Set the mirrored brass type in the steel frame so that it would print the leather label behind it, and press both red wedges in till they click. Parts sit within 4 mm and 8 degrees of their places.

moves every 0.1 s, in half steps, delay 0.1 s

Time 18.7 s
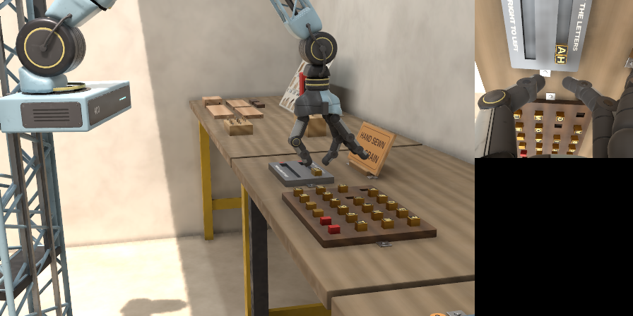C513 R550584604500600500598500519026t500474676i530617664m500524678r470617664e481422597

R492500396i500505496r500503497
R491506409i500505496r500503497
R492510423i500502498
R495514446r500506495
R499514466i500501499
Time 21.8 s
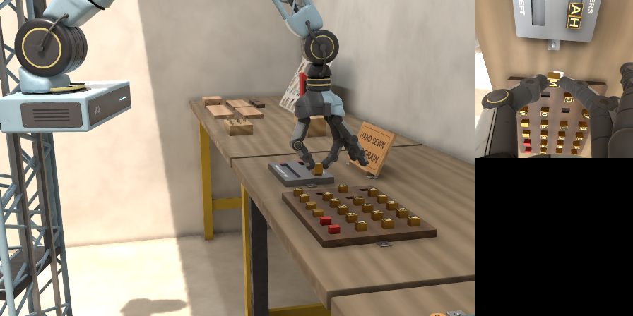C513 R549582594500600500598500519015t500479675i530604672m500517677r470604672e479421590

R505502594i500497501r500495502
R504502592
R504506582i500499500r500496501
R503510568i500497501r500496502
R503516548i500496502
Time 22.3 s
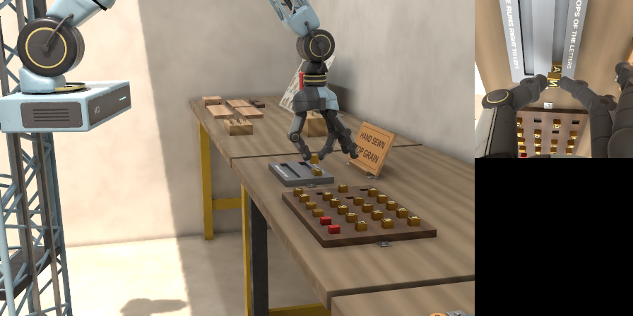C513 R550583618500600500598500519015t500479675i530599674m500517677r470597675e480422604

R502518529
R500526510
R502530499
R502522496
hold
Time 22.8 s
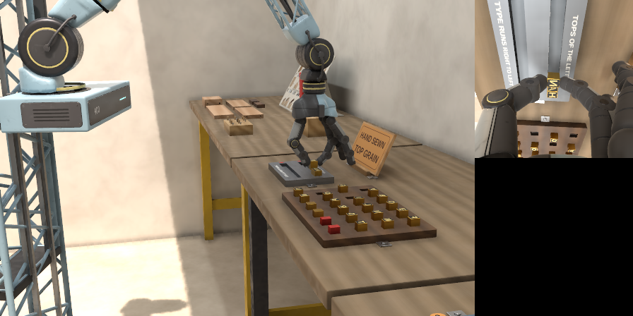C513 R550589623500600500598500519015t500479675i530595676m500517677r470595677e483426608

hold
R499502498
R500506497
R500508497
R499510498
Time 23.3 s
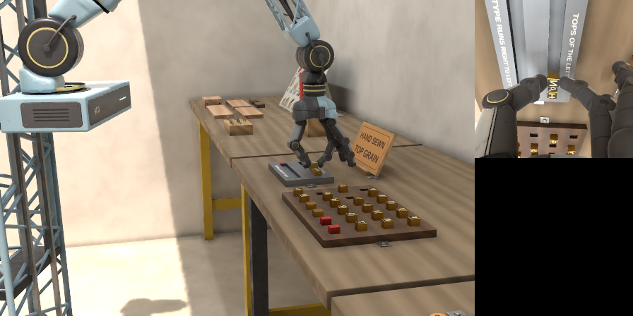C513 R551590622500600500598500519015t500479675i530595676m500517677r470595677e484427608

R499512498
R499510498
R500508497
R500504497
R500504497t500505498i500499500m500492497
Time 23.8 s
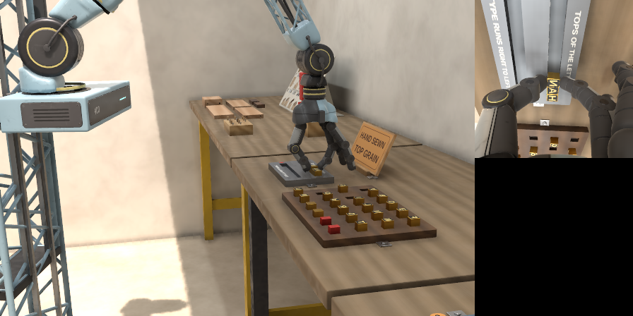C513 R550592622500600500598500519015t500479675i530595676m500517677r470595677e485428608

R500504497t500502499i500499500m500497499
Rt500499500i500501500m500501500
Ri500501500
Rt500499500m500501500
Rt500499500
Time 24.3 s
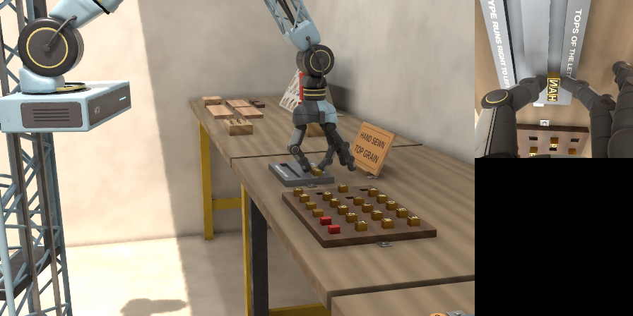C513 R550592621500600500598500519018t500478675i530596676m500519678r470595677e485429608

Rt500497500m500503500
Rt500496500
Rm500502500
Rt500499500i500511494m500502500r500511494
R500492500m500501500
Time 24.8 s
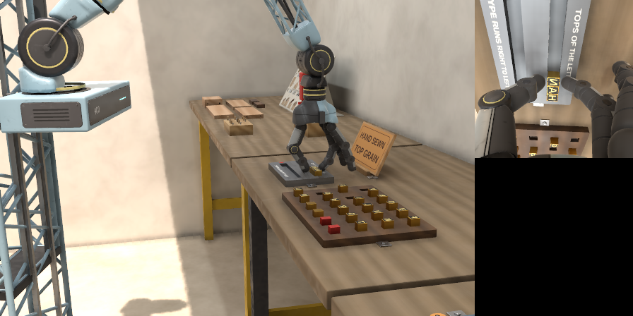C513 R550592621500600500598500519024t500474676i530596676m500522678r470595676e485429608

R502480499i500509495
R503470490500504500500i500512493m500501500r500512493
R506470481500512500500i500514490r500513491
R512474463500534500500i500513490r500514490
R520480447500558500500i500509493r500511491
